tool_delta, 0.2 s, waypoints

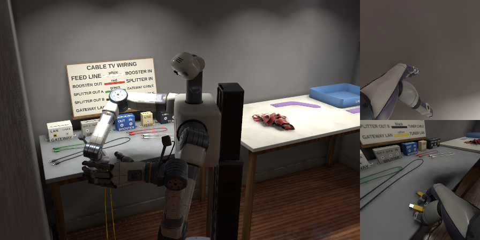R -443 834 1550, -49 81 33, 58 1 81, 11, tips 15 28 124, 15 65 125, 6 44 74, -10 40 66, -22 39 60. L -228 463 885, -79 -1 61, 61 9 79, 96, tips 15 12 123, 21 -106 124, 4 -106 125, -13 -107 122, -28 -104 102. Base. Camera 849, 0 36 93, 100 0 0

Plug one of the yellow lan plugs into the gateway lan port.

R498498501500498500499t499503500i499499500m500500500r500500500l500500500 L500500500 B500500500
